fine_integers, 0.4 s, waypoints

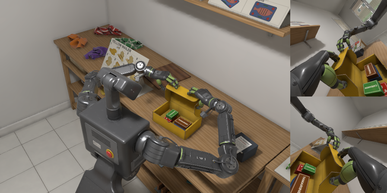R 522 -114 1053, 28 58 -76, 18 75 64, 80, tips 16 0 124, 23 94 126, 7 94 125, -10 40 66, -22 39 60. L 534 55 1050, 21 -61 -77, -9 77 -64, 77, tips 14 -1 124, 23 -93 126, 7 -93 125, -10 -41 64, -21 -40 58. Base. Camera -587 -684 2022, 61 51 -61, 64 -77 0
52242,-11402,105273,3952,27402,9655,7959,1587,-24,12429,2349,9425,12551,666,9444,12515,-1009,4003,6582,-2172,3900,5975,53424,5455,104956,-2337,27970,-9931,7708,1366,-51,12388,2335,-9266,12574,695,-9252,12523,-961,-4064,6414,-2137,-3971,5757,0,0,0

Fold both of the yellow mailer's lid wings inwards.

53755,-11958,105413,8985,26234,11873,7701,1747,235,12442,2329,9396,12534,662,9377,12514,-1014,4038,6562,-2152,3901,5985,55042,5902,104838,-7582,27272,-12022,7506,1469,-208,12488,2320,-9190,12578,639,-9015,12541,-965,-4083,6383,-2115,-3975,5760,-1,-2,0
